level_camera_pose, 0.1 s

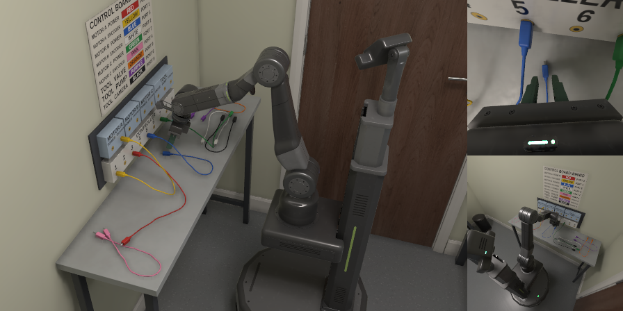R -227 1117 1551, -34 94 3, 9 0 100, 25. Base. Camera 1177, 1 60 80, 100 -1 0
R443779638466594503509500600025 B500500500

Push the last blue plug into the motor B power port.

R442783638
